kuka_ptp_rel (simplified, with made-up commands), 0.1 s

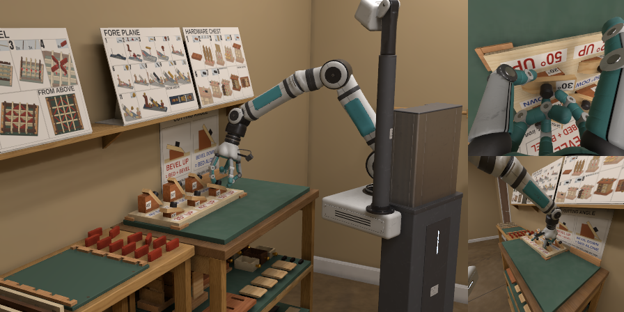R joints -27 24 97 26 50 -38, 555 348 905, 3 38 -92, 64 70 31, 42, tips 0 -38 146, 109 -35 131, 15 20 147, -14 19 147, 20 6 93. Torso joints 541. Base. Camera -1106 1687 1473, 74 -63 -22, -65 -76 0

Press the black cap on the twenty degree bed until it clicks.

PTP_REL {A1 0.13, A2 -0.41, A3 -0.17, A4 -0.19, A5 0.57, A6 0.19}
GRIP(42.0)
